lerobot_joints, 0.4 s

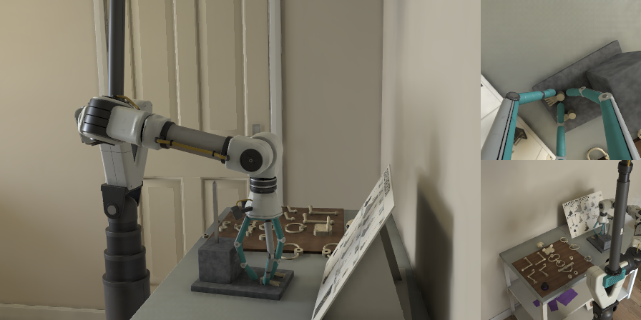R joints 109 58 -121 63 -72 78 60, 614 -469 34, -3 4 -100, -49 87 5, 27, tips 0 -20 199, 17 10 199, -17 10 199. Torso joints 291. Camera 897 -1583 485, -28 95 -16, 96 28 -3
{"j1.pos": 109.2, "j2.pos": 58.1, "j3.pos": -121.0, "j4.pos": 62.5, "j5.pos": -72.2, "j6.pos": 78.3, "j7.pos": 60.5, "grip.pos": 15, "thumb_x.pos": 0.0, "thumb_y.pos": -19.8, "thumb_z.pos": 199.0, "index_x.pos": 17.3, "index_y.pos": 9.9, "index_z.pos": 199.2, "middle_x.pos": -17.4, "middle_y.pos": 9.8, "middle_z.pos": 199.3, "t1.pos": 290.6}

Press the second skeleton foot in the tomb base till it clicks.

{"j1.pos": 110.2, "j2.pos": 58.2, "j3.pos": -120.7, "j4.pos": 62.5, "j5.pos": -72.4, "j6.pos": 79.6, "j7.pos": 60.5, "grip.pos": 16, "thumb_x.pos": 0.0, "thumb_y.pos": -20.3, "thumb_z.pos": 198.9, "index_x.pos": 16.7, "index_y.pos": 9.4, "index_z.pos": 199.1, "middle_x.pos": -17.5, "middle_y.pos": 9.8, "middle_z.pos": 199.3, "t1.pos": 290.6}
